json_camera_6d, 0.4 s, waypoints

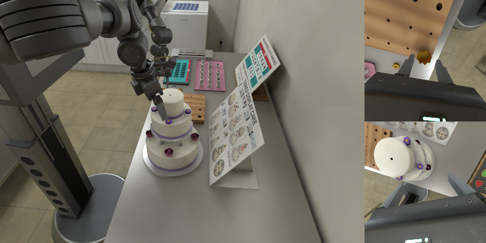R -81 -51 713, 21 66 72, 43 60 -68, 110. L -118 -206 1269, 0 75 66, -100 -4 4, 53. Base. Camera 1579, 0 -75 -66
{"right": {"position": [-0.081, -0.051, 0.713], "rotation": [0.878, -0.452, 0.156, 0.428, 0.597, -0.679], "gripper": 0.110}, "left": {"position": [-0.118, -0.206, 1.269], "rotation": [-0.053, 0.662, -0.748, -0.999, -0.036, 0.039], "gripper": 0.053}, "base": [0.000, 0.000, 0.000]}

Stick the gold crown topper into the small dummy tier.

{"right": {"position": [-0.141, 0.071, 0.647], "rotation": [0.755, -0.514, 0.407, 0.650, 0.504, -0.568], "gripper": 0.110}, "left": {"position": [-0.117, -0.206, 1.270], "rotation": [-0.052, 0.662, -0.747, -0.999, -0.035, 0.039], "gripper": 0.053}, "base": [0.000, 0.000, 0.000]}
